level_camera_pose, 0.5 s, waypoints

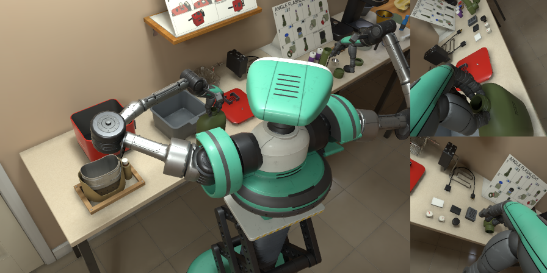R 568 803 1207, 0 100 0, -41 0 91, 96, tips 15 -12 123, 21 106 124, 4 106 125, -13 107 122, -28 104 102. L 61 915 1021, 1 100 0, -66 0 -76, 22, tips 15 -28 124, 21 -66 126, 4 -65 126, -13 -58 122, -27 -59 109. Base. Camera 1985, 2 72 70, 100 -3 0
R642701552500600500459500591096t500500500i500500500m500500500r500500500l500500500 L515729505501600500434500424022t500500500i500500500m500500500r500500500l500500500 B500500500

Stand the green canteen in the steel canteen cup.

R642701551500600500459500591096 L490717491501600500434500425008t502479493i499516495m501506498
